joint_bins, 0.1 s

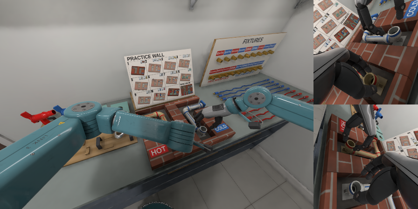R joints 74 66 -72 112 97 -57 -33, 450 -232 96, 2 -1 -100, 33 94 0, 42, tips 15 18 124, 24 75 125, 6 75 125. L joints 81 0 -93 107 36 -97 96, 401 -94 69, 0 0 -100, -99 14 0, 31, tips 15 -23 124, 24 -68 125, 6 -69 126. Torso joints 300. Base. Head 0 43. Camera 154 0 511, 73 0 -68, 0 -100 0

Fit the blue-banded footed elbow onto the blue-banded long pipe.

132 128 122 128 129 130 127 112 128 128 128 128 128 128 128 128 128 131 128 130 129 131 126 127 105 128 131 128 128 124 128 128 123 128 129 128 128 128 128 128
